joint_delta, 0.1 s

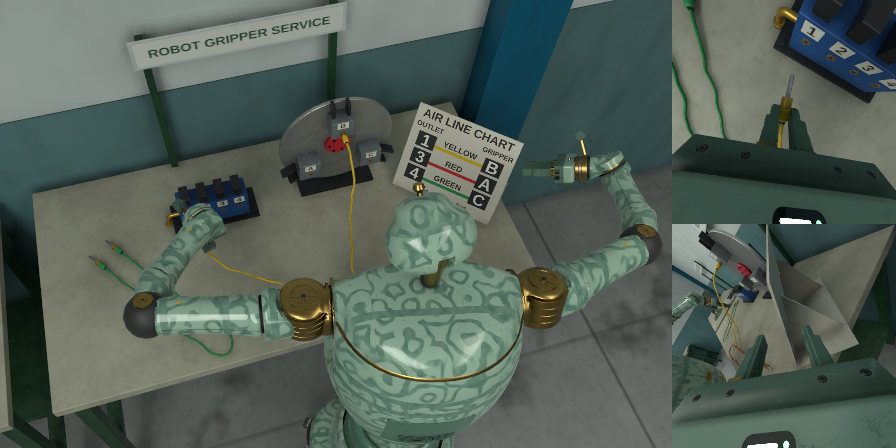R joints 77 67 -86 65 -42 83 -92, 541 -379 179, 30 88 -36, 74 -45 -50, 50. L joints 93 94 -103 118 85 -74 81, 402 497 101, 31 15 -94, 48 -88 1, 14. Torso joints 325. Base. Camera -507 252 1647, 52 -6 -85, -7 -100 3

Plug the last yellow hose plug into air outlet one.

L490472501430526570312486
